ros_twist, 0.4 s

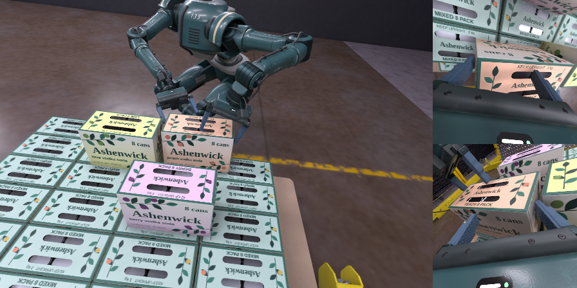R 415 380 600, 25 94 -24, 95 -29 -15, 110. L 378 550 618, 26 -15 -95, 66 -70 29, 110. Camera 789 952 1072, -53 -53 -66, -76 65 9

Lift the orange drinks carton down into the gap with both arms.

right_twist: {linear: {x: 0.000, y: 0.000, z: 0.061}, angular: {x: 0.00, y: 0.00, z: 0.01}}
right_gripper: {position: 0.110}
left_twist: {linear: {x: 0.002, y: -0.001, z: 0.064}, angular: {x: 0.00, y: 0.00, z: 0.00}}
left_gripper: {position: 0.110}
